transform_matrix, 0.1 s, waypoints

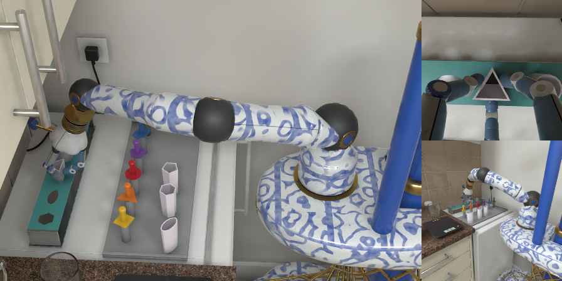R 731 25 939, 40 3 -92, -44 -87 -22, 24, tips 0 -20 147, 17 10 146, -18 11 147. Base. Camera 278 1158 2091, 4 -74 -68, -100 -6 0
matrix: 0.804 -0.440 0.399 0.731 -0.490 -0.872 0.026 0.025 0.337 -0.217 -0.916 0.939; gripper: 0.024; thumb: 0.000 -0.020 0.147; index: 0.017 0.010 0.146; middle: -0.018 0.011 0.147
base: 0.000 0.000 0.000

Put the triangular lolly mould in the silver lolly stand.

matrix: 0.804 -0.439 0.401 0.731 -0.489 -0.872 0.026 0.025 0.337 -0.217 -0.916 0.934; gripper: 0.010; thumb: 0.000 -0.015 0.144; index: 0.012 0.006 0.144; middle: -0.013 0.008 0.144
base: 0.000 0.000 -0.001
